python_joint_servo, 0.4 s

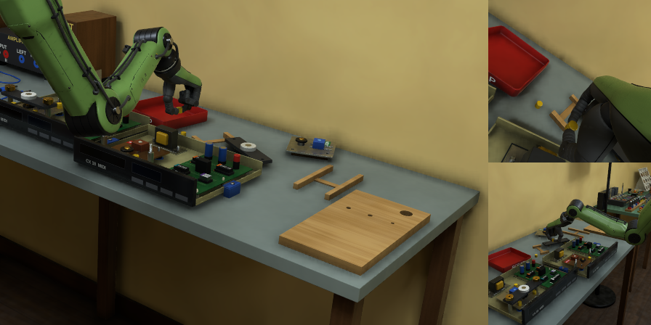R joints 20 16 92 -76 24, 592 -306 75, 4 -3 -100, 91 -42 5, 2, tips 18 34 107, 18 57 108, 7 45 63, -10 43 56. Torso joints 749. Base. Camera -1130 -915 682, 90 23 -37, 28 -96 8
arm.servo_j([0.350, 0.287, 1.608, -1.326, 0.419])
arm.gripper.move(0.002)
arm.move_thumb(0.018, 0.034, 0.107)
arm.move_index(0.018, 0.057, 0.108)
arm.move_middle(0.007, 0.045, 0.063)
arm.move_ring(-0.010, 0.043, 0.056)
torso.move(0.749)
base.move(0.000, 0.000, 0.000)

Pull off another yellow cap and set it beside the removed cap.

arm.servo_j([0.535, 0.241, 1.192, -1.067, 0.316])
arm.gripper.move(0.000)
arm.move_thumb(0.019, 0.044, 0.103)
arm.move_index(0.021, 0.046, 0.102)
arm.move_ring(-0.010, 0.042, 0.056)
